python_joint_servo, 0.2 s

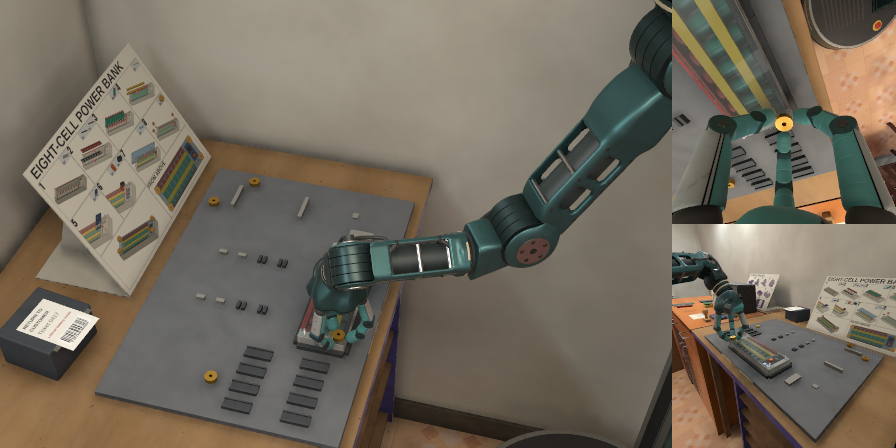R joints -32 27 69 -39 -91 -99, 501 183 59, -1 0 -100, -62 79 1, 27, tips 0 -22 152, 19 11 152, -19 11 153. Torso joints 834. Base. Camera 182 1149 1267, 23 -69 -68, -95 -31 0
arm.servo_j([-0.560, 0.464, 1.205, -0.688, -1.586, -1.720])
arm.gripper.move(0.027)
arm.move_thumb(0.000, -0.022, 0.152)
arm.move_index(0.019, 0.011, 0.152)
arm.move_middle(-0.019, 0.011, 0.153)
torso.move(0.834)
base.move(0.000, 0.000, 0.000)

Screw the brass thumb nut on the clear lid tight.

arm.servo_j([-0.529, 0.340, 1.405, -0.544, -1.306, -2.222])
